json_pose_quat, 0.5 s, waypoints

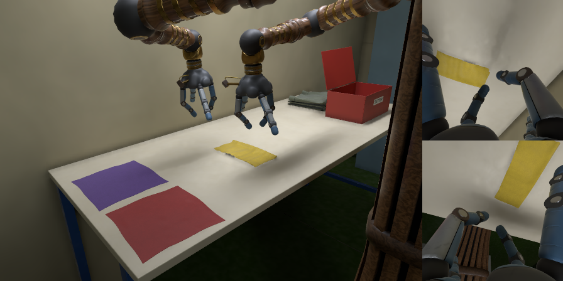R 455 -8 186, -2 -6 -100, -41 -91 6, 30, tips 0 -25 179, 144 0 159, 0 25 179, -146 0 157. L 718 35 189, -3 -7 -100, 44 90 -8, 30, tips 0 25 179, 146 0 157, 0 -25 179, -146 0 158. Base. Camera -231 794 533, 71 -61 -36, -66 -75 -4
{"right": {"position": [0.455, -0.008, 0.186], "rotation": [0.032, 0.977, -0.210, -0.004], "gripper": 0.030, "thumb": [0.000, -0.025, 0.179], "index": [0.144, 0.000, 0.159], "middle": [0.000, 0.025, 0.179], "ring": [-0.146, 0.000, 0.157]}, "left": {"position": [0.718, 0.035, 0.189], "rotation": [0.006, -0.224, -0.974, 0.037], "gripper": 0.030, "thumb": [0.000, 0.025, 0.179], "index": [0.146, 0.000, 0.157], "middle": [0.000, -0.025, 0.179], "ring": [-0.146, 0.000, 0.158]}, "base": [0.000, 0.000, 0.000]}

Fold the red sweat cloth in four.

{"right": {"position": [0.444, -0.014, 0.228], "rotation": [0.001, 0.968, -0.250, -0.002], "index": [0.146, 0.000, 0.157]}, "left": {"position": [0.722, 0.054, 0.229], "rotation": [-0.002, -0.207, -0.978, 0.001]}}
